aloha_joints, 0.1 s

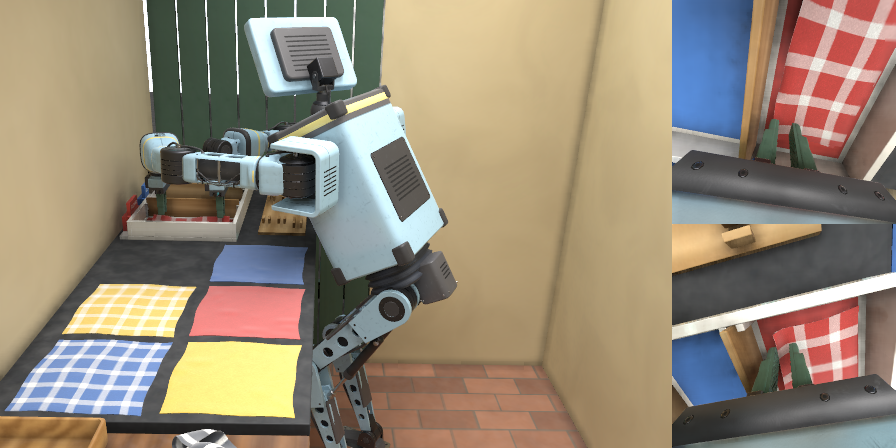R joints 111 8 -85 89 82 -93 53, 477 32 845, -2 0 -100, -46 89 1, 16. L joints 120 15 -95 59 -88 84 -109, 645 118 851, 1 -1 -100, -45 89 -2, 16. Torso joints 361. Base. Camera -699 1609 1569, 40 -84 -36, -90 -44 3
[2.088, 0.266, -1.662, 1.034, -1.533, 1.466, -1.906, 0.15, 1.939, 0.135, -1.488, 1.555, 1.429, -1.629, 0.932, 0.15, 0.361, 0.000, 0.000, 0.000]

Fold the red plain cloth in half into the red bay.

[2.107, 0.273, -1.654, 1.044, -1.524, 1.487, -1.903, 0.15, 1.958, 0.129, -1.473, 1.553, 1.444, -1.651, 0.937, 0.15, 0.361, 0.000, 0.000, 0.000]
